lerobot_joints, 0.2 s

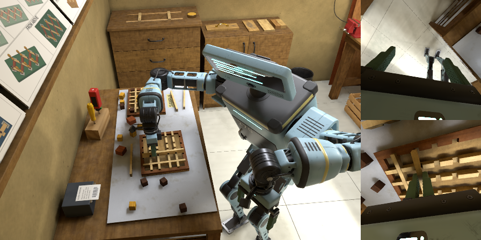R joints 118 53 -87 108 -88 84 82, 505 -243 59, 5 13 -99, -46 -88 -14, 9. L joints 0 133 39 99 127 -86 33, 477 337 252, 0 0 -100, 0 -100 0, 110. Torso joints 380. Base. Camera 956 653 1057, -44 -64 -63, -81 58 -3
{"right_j1.pos": 117.5, "right_j2.pos": 53.4, "right_j3.pos": -87.4, "right_j4.pos": 107.7, "right_j5.pos": -88.3, "right_j6.pos": 83.9, "right_j7.pos": 81.6, "right_grip.pos": 8, "left_j1.pos": 0.4, "left_j2.pos": 133.1, "left_j3.pos": 39.0, "left_j4.pos": 98.9, "left_j5.pos": 126.7, "left_j6.pos": -86.5, "left_j7.pos": 32.6, "left_grip.pos": 100, "t1.pos": 379.7, "forward.pos": 0.0, "left.pos": 0.0, "turn_left.pos": 0.0}

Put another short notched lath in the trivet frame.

{"right_j1.pos": 116.9, "right_j2.pos": 53.5, "right_j3.pos": -87.6, "right_j4.pos": 107.9, "right_j5.pos": -88.9, "right_j6.pos": 83.3, "right_j7.pos": 81.7, "right_grip.pos": 0, "left_j1.pos": 0.4, "left_j2.pos": 133.1, "left_j3.pos": 39.0, "left_j4.pos": 99.0, "left_j5.pos": 126.7, "left_j6.pos": -86.5, "left_j7.pos": 32.6, "left_grip.pos": 100, "t1.pos": 379.7, "forward.pos": -0.1, "left.pos": 0.0, "turn_left.pos": 0.0}
